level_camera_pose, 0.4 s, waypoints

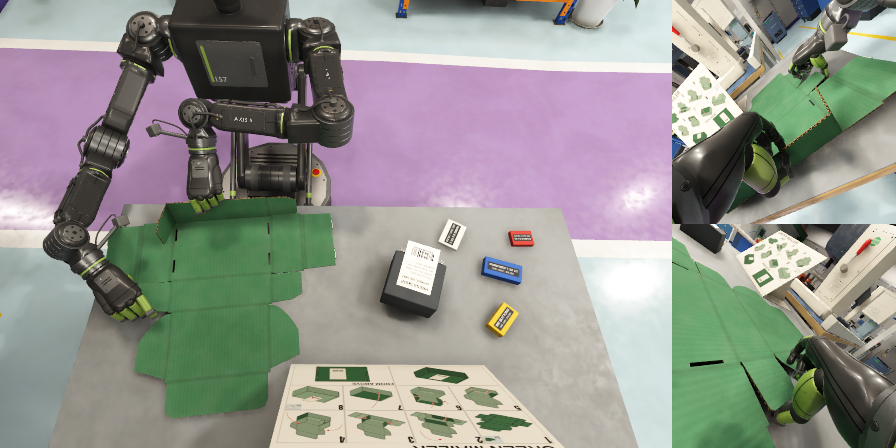R -413 847 224, 26 94 -23, 69 -35 -63, 29, tips 16 17 107, 16 77 108, 6 44 74, -10 40 66, -21 39 60. L -301 786 456, 0 99 -14, -4 14 99, 0, tips 18 -38 106, 19 -52 108, 7 -45 63, -10 -42 57, -22 -42 51. Base. Camera 1657, 1 89 46, 100 -2 0
R397712306526594477569465437029t500500500i500500500m500500500r500500500l500500500 L425696364500599486496514599000t500500500i500500500m500500500r500500500l500500500 B500500500

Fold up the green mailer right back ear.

R397711306526594477569465437029i500499500l500500499 L425701365500599486497514599000t499503500i500497500r500501500l501501501
